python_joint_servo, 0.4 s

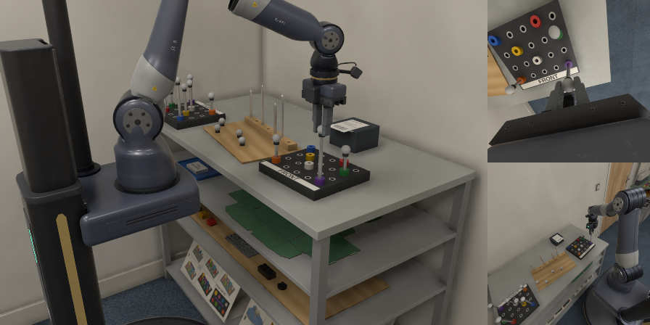R joints 26 29 86 0 64 -27, 458 -196 180, 0 0 -100, 0 -100 0, 23. Torso joints 527. Base. Camera -286 -1011 556, 49 78 -39, 84 -54 -2
arm.servo_j([0.462, 0.509, 1.504, 0.005, 1.125, -0.465])
arm.gripper.move(0.023)
torso.move(0.527)
base.move(0.000, 0.000, 0.000)

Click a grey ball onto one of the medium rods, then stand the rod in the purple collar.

arm.servo_j([0.462, 0.540, 1.529, 0.005, 1.070, -0.466])
arm.gripper.move(0.013)
